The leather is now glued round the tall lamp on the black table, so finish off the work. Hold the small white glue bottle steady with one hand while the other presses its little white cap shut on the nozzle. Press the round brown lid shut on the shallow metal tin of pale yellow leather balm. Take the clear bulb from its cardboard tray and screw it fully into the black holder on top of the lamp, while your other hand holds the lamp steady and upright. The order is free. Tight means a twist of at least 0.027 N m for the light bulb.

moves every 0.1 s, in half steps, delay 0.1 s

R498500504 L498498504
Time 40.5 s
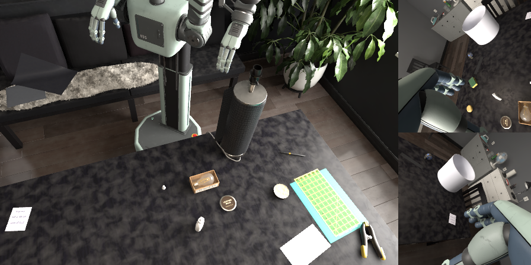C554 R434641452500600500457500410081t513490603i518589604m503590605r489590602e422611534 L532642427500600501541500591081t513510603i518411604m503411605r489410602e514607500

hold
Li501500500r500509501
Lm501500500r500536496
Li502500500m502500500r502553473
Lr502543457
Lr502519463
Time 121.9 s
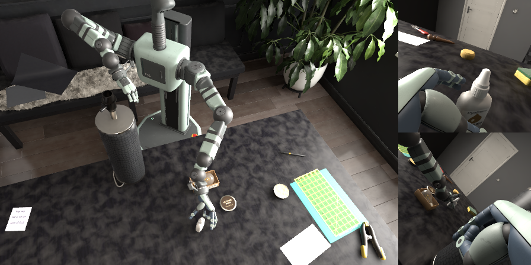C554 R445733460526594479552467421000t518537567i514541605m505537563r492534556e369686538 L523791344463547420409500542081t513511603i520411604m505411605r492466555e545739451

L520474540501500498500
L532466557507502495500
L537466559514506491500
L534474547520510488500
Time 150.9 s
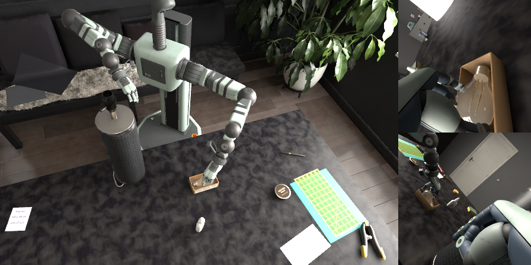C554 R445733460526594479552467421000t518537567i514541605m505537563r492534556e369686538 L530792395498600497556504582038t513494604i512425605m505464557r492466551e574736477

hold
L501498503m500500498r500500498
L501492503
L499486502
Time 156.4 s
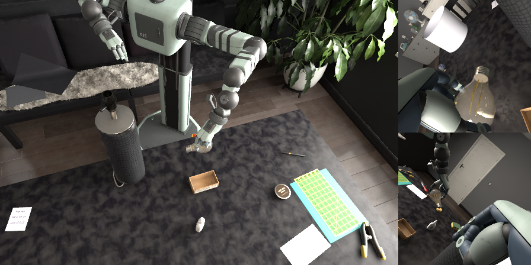C554 R443672456536592482547466419000t518537567i514541605m505537563r492534556e365629536 L518711392508600500572494569038t514495604i512425605m505462553r492464547e562658467

R478508473506506479500 L426416491494532481500
R479508471506508479500 L424416495492532480500
R477508470506508479500 L423418497490530479500e404442480
R475508469506506479500 L426422500487528478500e407448488
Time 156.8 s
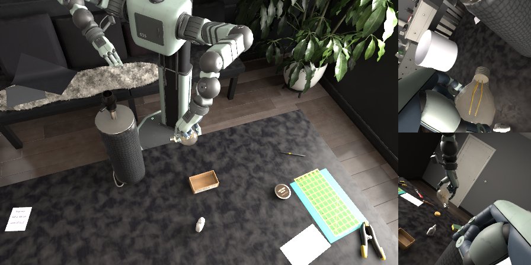C554 R439674449548586484537464415000t518537567i514541605m505537563r492534556e361635533 L503694389520598494585485551039t512495605i512425605m505462553r492464547e545643461

R475508469507506477500 L427424503485528477500
R476508468506508479500 L428426508485528477500
R476510468506508479500 L431430512485526477500
R477510466506506479500 L433432517482524477500
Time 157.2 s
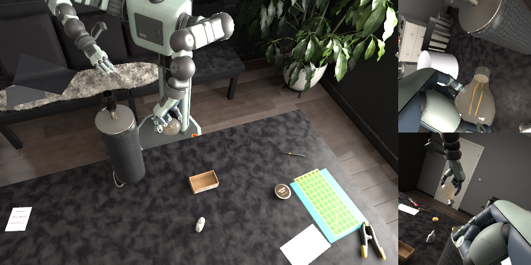C554 R434676442561578486527463411000t518537567i514541605m505537563r492534556e358641530 L488678388533592479590475534039t512495605i512425605m505462553r492464547e526632461

R477510466505506478500 L435436518481524477500t502488500
R478510464505508478500 L435440521481524475500
R478510464505508478500 L436442524481522475500
R481510463506506479500 L436444528479520476500
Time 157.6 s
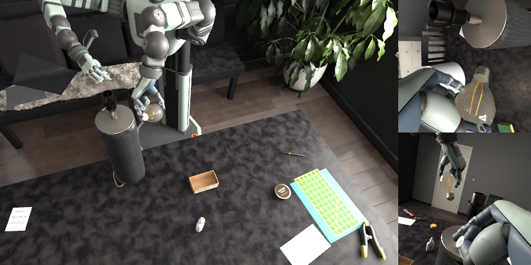C554 R429678434572568486517464408000t518537567i514541605m505537563r492534556e357649526 L474664390543581461590463522039t513495605i512425605m505462553r492464547e510624466

R482510464506506479500 L437448531479520476500
R484510465505506478500 L442450531480520474500
R486510466505506478500 L442452531480520474500
R487510464506506479500 L440454534480520474500
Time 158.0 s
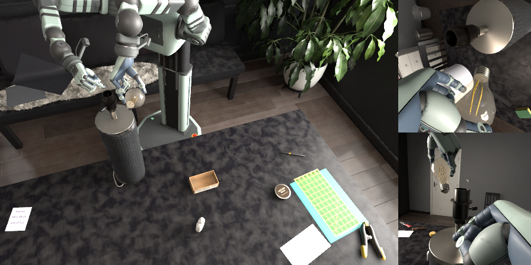C554 R425681425582555485506466406000t518537567i514541605m505537563r492534556e357657520 L460651395550563441584447515039t513495605i512425605m505462553r492464547e493618476

R487510464506506479500 L440458534480520474500
R491508469504504479500 L442460535479518476500
R494506472503504481500 L443464536479518476500
R495506479504504484500 L450472535481516477500
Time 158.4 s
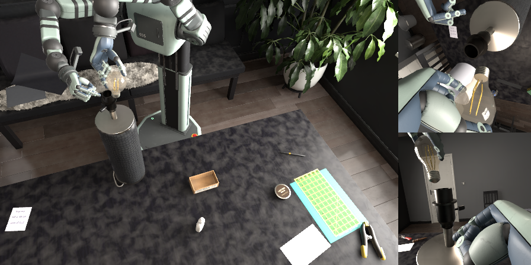C554 R423682417589543484498470405000t518537567i514541605m505537563r492534556e359664516 L446642401551544426575435513039t513495605i512425605m505462553r492464547e481617486

R497504483505502487500 L457482532481514479500
R500502487503502490500 L468496524485510486500
R501502489501502494500 L480508517491508491500
L494512508496504494500
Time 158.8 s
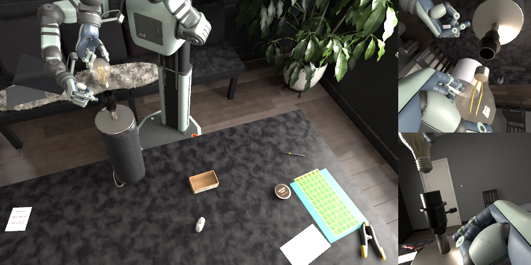C554 R421683414592535484494473404000t518537567i514541605m505537563r492534556e360667514 L437638406549529418567427514039t513495605i512425605m505462553r492464547e476617491

R504500500501500498500
R504500502 L504500502
hold
hold
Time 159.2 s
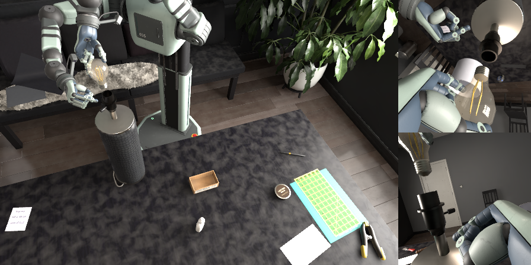C554 R421683413593534484493473404000t518537567i514541605m505537563r492534556e360668513 L436639407548526416565425514039t513495605i512425605m505462553r492464547e476617492

hold
R504498502 L505500503
R506498501 L508502502
hold
hold
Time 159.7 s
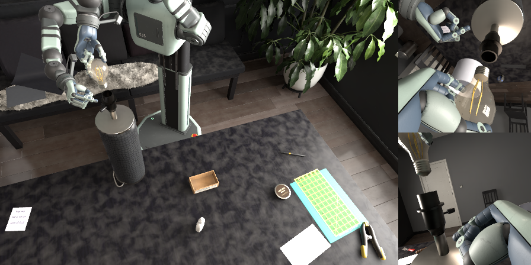C554 R422683413593534484493473404000t518537567i514541605m505537563r492534556e360668513 L436640407548526416565425514039t513495605i512425605m505462553r492464547e476617492

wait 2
Rt500500502i500502501
Rt499498515i499514503m500500509r500499504
Rt497484532i500531503m499511528r499500520
Rt496464534i501538501m498537540r498521541
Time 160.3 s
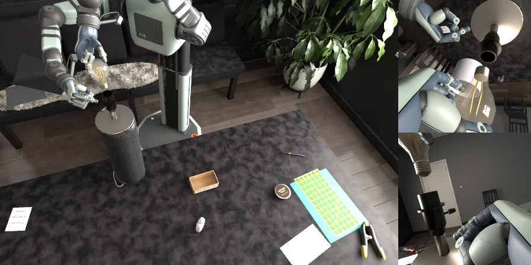C554 R422683413593534484493473404000t518537572i514544606m505536565r492534557e360668513 L436640407548526416565425514039t513495605i512425605m505462553r492464547e476617492

Rt496456520i504536497m499548531r498552540
Ri502522496m500540513r499551523
Rt499484498i502511497m500522501r500532505
Rr500514499 Lt500488499
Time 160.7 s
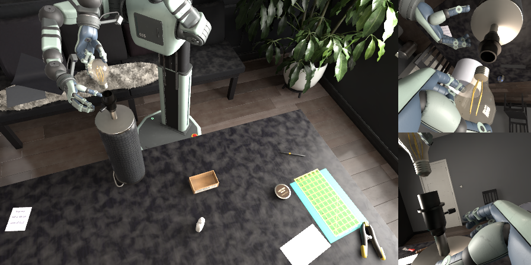C554 R422683413593534484493473404080t513493604i516587605m504585606r490581603e360668513 L436640407548526416565425514039t513495605i512425605m505462553r492464547e476617492

Rr500507499
hold
Rt500499500 L505504503
L509512505
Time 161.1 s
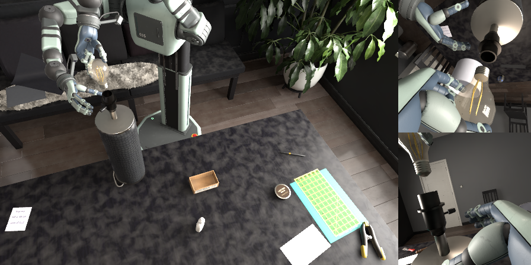C554 R422683413593534484493473404081t513490603i517589604m503590605r490590602e360668513 L436640407548526416565425514038t513495604i512425605m505462553r492464547e476617492

L509516505
L508516506
L506516505
L505512503
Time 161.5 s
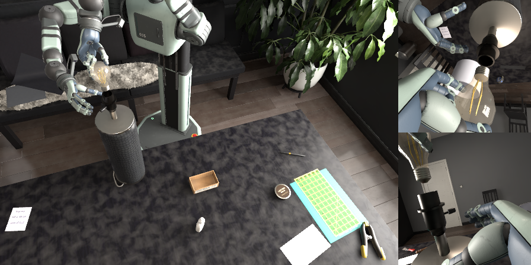C554 R422683413593534484493473404081t513489603i517589604m503590605r490590602e360668513 L437643407548526416565425514038t513495604i512425605m505462553r492464547e479616491

L504508502
hold
L503502504
hold
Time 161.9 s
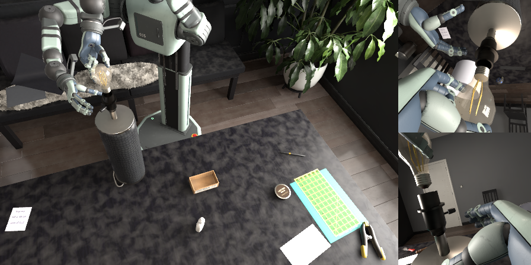C554 R422683413593534484493473404081t513489603i517589604m503590605r490590602e360668513 L437645408548526416565425514038t513495604i512425605m505462553r492464547e480616491

hold
hold
L504502502
L504506502
L504510502
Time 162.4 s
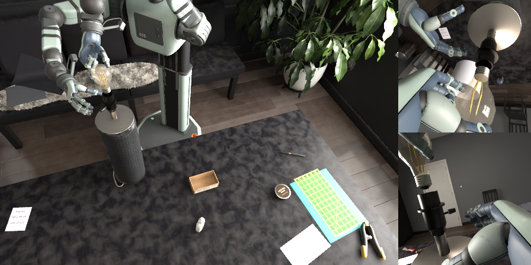C554 R422683413593534484493473404081t513489603i517589604m503590605r490590602e360668513 L437646408548526416565425514038t513495604i512425605m505462553r492464547e480616491

L504510502
L504510502
L504510502
L504498502
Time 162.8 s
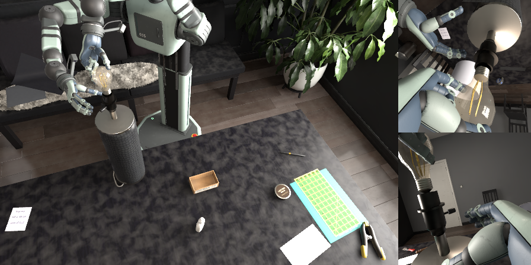C554 R422683413593534484493473404081t513489603i517589604m503590605r490590602e360668513 L437647408548526416565425515039t512496604i512426605m505462553r492464547e481615490

hold
hold
hold
hold
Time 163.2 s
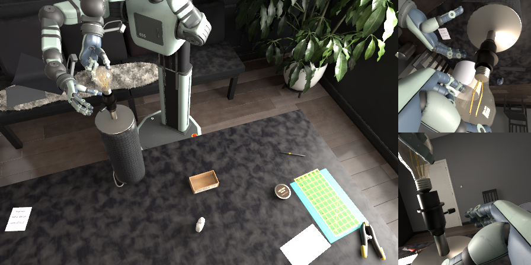C554 R422683413593534484493473404081t513489603i517589604m503590605r490590602e360668513 L437647407548526416565425514039t512496604i512426605m505462553r492464547e480616490

hold
hold
L504494502499500502500
L504490502
L505490503
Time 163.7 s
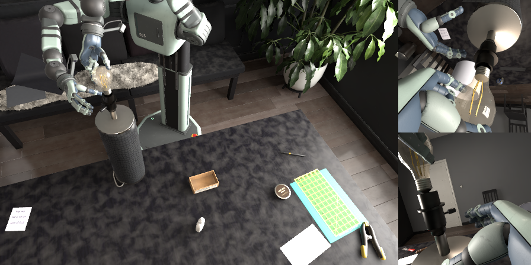C554 R422683413593534484493473404081t513489603i517589604m503590605r490590602e360668513 L437646408548526416565426514039t513496604i512426605m505462553r492464547e481615490

Lt502486500i500510500
L506500501
L504506500
L504510502
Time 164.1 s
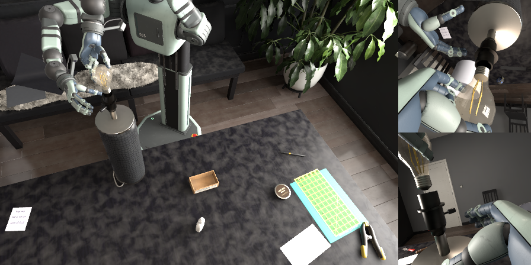C554 R422683413593534484493473404081t513489603i517589604m503590605r490590602e360668513 L438646408548526416565426514038t514495604i512425605m505462553r492464547e481615490

L502512501
L503512504t500488500i501512500
L503512504
L503510504
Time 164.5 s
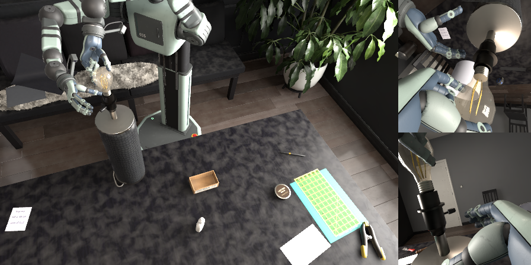C554 R422683413593534484493473404081t513489603i517589604m503590605r490590602e360668513 L438648408548526416565426514038t514495605i512425605m505462553r492464547e482615490

L504510502
L504510502
L504510502
L504510502
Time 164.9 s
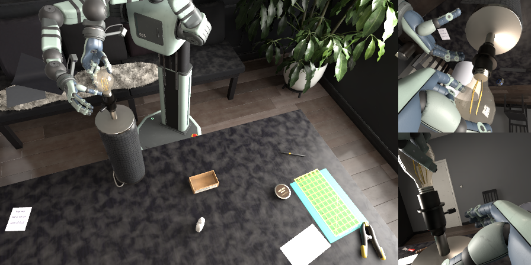C554 R422683413593534484493473404081t513489603i517589604m503590605r490590602e360668513 L438650407548526416565426514038t514495605i512425605m505462553r492464547e482615489

L504510502
L504498502
hold
hold
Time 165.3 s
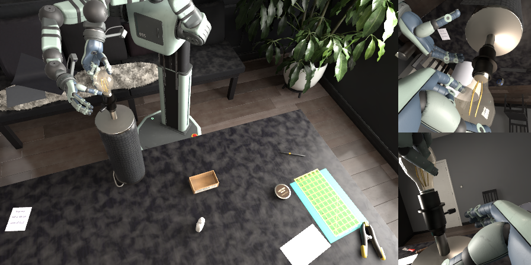C554 R422683413593534484493473404081t513489603i517589604m503590605r490590602e360668513 L438652408548526416565426515039t512495605i512426605m505462553r492464547e482615489

hold
hold
hold
R512506495t500504501i500495501m500497500r500498500 L504498500
R521514486t500508501i500491501m500494500r500494500
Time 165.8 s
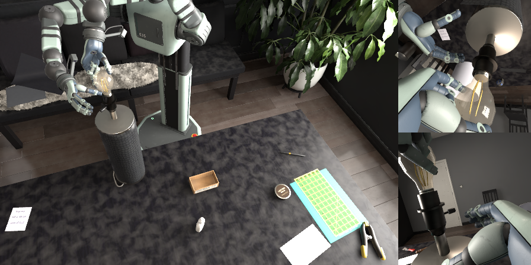C554 R422684413593534484493473404081t513490603i517587605m503589605r490590602e361669513 L438651408548526416565426514038t513495605i512425605m505462553r492464547e482615489

R532520481t500510501m500491500r500491500
R540518480t500511501i500495500m500490500r500490500
R541516485i500495500m500495500r500496500
R538514488t500501499m500495500r500496500
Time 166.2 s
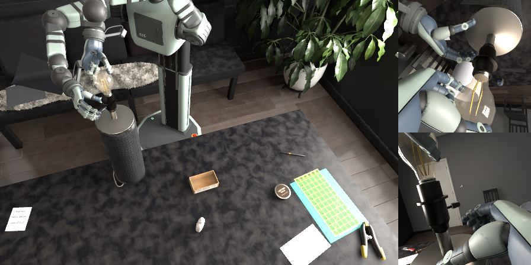C554 R428687409593534484493473404064t513502606i517579605m503579605r490579602e364670509 L438651408548526416565426514038t513495605i512425605m505462553r492464547e482615489

R529512492t500507500i500491500m500496500r500497500
R520512497t500496499i501499500m500499500r500499500
R509514500t500499499m500499500r500499500
R504514502t501512499i500494500m500495500
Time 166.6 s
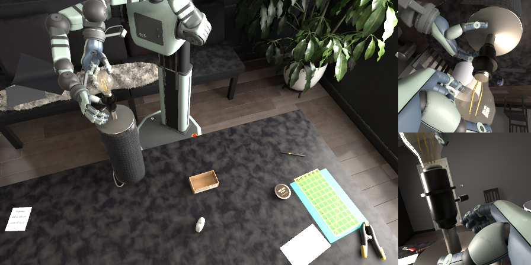C554 R433691407593534484493473404060t513503605i518574605m504576605r490577602e368673505 L438651408548526416565426514038t513495605i512425605m505462553r492464547e482615489

R504514502t502532496i499482499m500489499
R504512502t500497500i500503500m500501500
R504512502
R504508502
